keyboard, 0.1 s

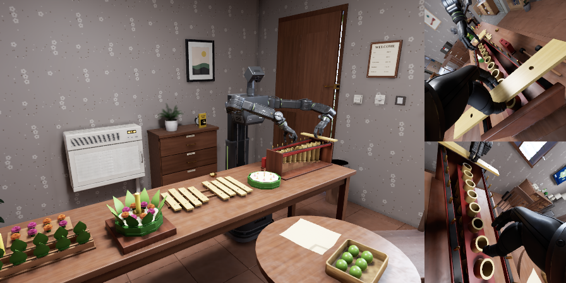R 540 488 1850, 1 100 0, 98 -1 -17, 44, tips 13 11 105, 20 67 105, 5 67 106, -8 34 55, -18 33 50. L 806 494 2024, 0 100 0, 83 0 55, 35, tips 12 -15 104, 20 -63 106, 5 -63 105, -8 -36 47, -19 -35 43. Base. Camera 1488, 0 25 97, 100 1 0

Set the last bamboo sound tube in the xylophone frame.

R> a20 s12 q4 L> x15
